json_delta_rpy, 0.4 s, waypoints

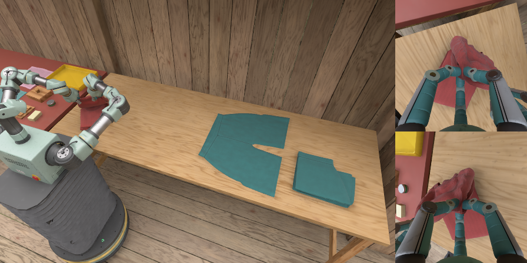R 586 45 160, 34 40 -85, -29 -82 -50, 5, tips 0 -12 144, 6 5 142, -12 3 144. L 507 146 161, 47 23 -85, 86 8 50, 4, tips 0 12 144, 8 -3 142, -6 -6 143. Base. Camera -407 -1076 1226, 63 25 -74, 34 -94 -3

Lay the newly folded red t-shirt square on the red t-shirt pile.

{"right": {"position": {"x": -75.4, "y": -52.6, "z": -53.1}, "rotation": {"roll": -6.1, "pitch": 7.6, "yaw": 0.4}, "grip": 0.14, "thumb": {"thumb_x": 0.0, "thumb_y": 22.9, "thumb_z": -14.9}, "index": {"index_x": -23.5, "index_y": -14.5, "index_z": -20.4}, "middle": {"middle_x": 30.8, "middle_y": -14.0, "middle_z": -23.6}}, "left": {"position": {"x": -77.0, "y": -51.6, "z": -54.1}, "rotation": {"roll": -5.6, "pitch": 7.4, "yaw": -0.6}, "grip": 0.12, "thumb": {"thumb_x": 0.0, "thumb_y": -21.5, "thumb_z": -13.2}, "index": {"index_x": -25.7, "index_y": 12.5, "index_z": -20.3}, "middle": {"middle_x": 23.3, "middle_y": 15.4, "middle_z": -21.2}}, "base": {"forward": 0.0, "left": -0.2, "turn_left": 0.0}}
